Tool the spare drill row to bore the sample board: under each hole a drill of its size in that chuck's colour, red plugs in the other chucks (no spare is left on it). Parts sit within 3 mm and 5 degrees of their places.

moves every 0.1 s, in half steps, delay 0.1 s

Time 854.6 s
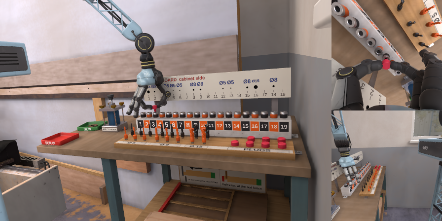C512 R488552512503600501407503464017t500478657i530595676m500518660r470608670e405400498

R500512498500500502500
R500510500t500514494m500475484
R502510500499502504500
R502512500499502504500
R502510500499500504500
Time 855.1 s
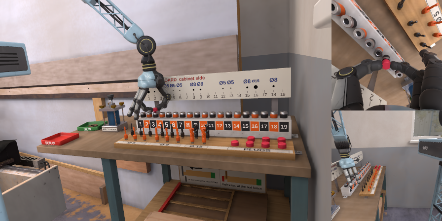C512 R488555512501600500407501464017t500478657i530595676m500518659r470608670e407403499

R500506500
R500502500
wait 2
Rt500509496m500483490
R500502500t500502499m500495498
Rt500499500m500499500
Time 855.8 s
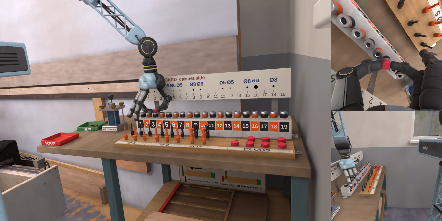C512 R488556512500600500407500464017t500478657i530595676m500518660r470608670e408404500

Rm500501500
Rt500499500
R500500500
R500498500t500496500i500502499m500503500r500501499
R500492500t500492501i500513493m500509500r500507495
